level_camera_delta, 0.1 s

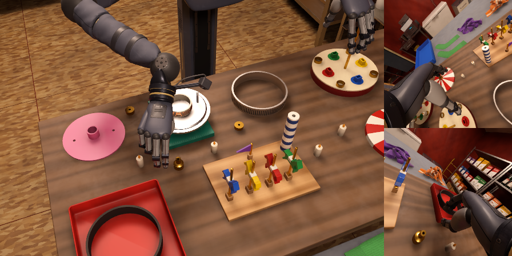R -84 746 548, -5 92 -38, -11 -38 -92, 21, tips 15 29 125, 24 65 125, 6 65 126, -10 40 66, -22 39 59. L 363 585 807, 0 100 0, -36 0 93, 96, tips 15 12 123, 21 -106 124, 4 -106 125, -13 -107 122, -28 -104 102. Base. Camera 833, -1 76 65, 100 2 0

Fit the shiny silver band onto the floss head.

R531498544501498500499t500500500i500500500m500500500r500500500l500500500 L500500500 B500500500
